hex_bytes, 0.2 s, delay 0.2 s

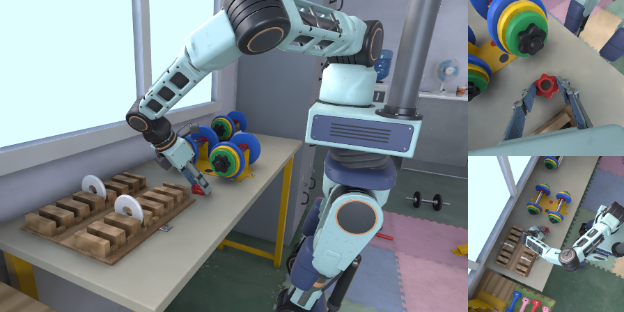R -86 358 804, 43 80 41, 69 1 -73, 52. Base. Camera 377, 2 31 95, 100 -5 0

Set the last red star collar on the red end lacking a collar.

8177FF7DE800800800BFE800800800
